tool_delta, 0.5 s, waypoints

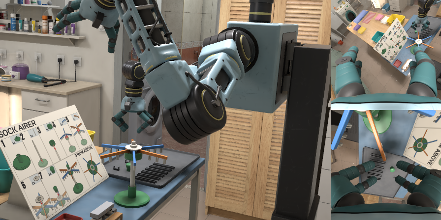R -95 417 1433, 0 100 0, -99 0 17, 37, tips 19 -27 111, 19 27 111, -19 27 112, -19 -27 111. L -180 52 997, -42 56 71, 90 33 27, 112, tips 19 66 131, 19 -66 131, -19 -66 131, -19 66 131. Base. Camera 614, 1 22 97, 100 -5 0

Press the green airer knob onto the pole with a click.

R374536641500499531499t500500500i500500500m500500499r500500500 L499500499500500500500 B500500500
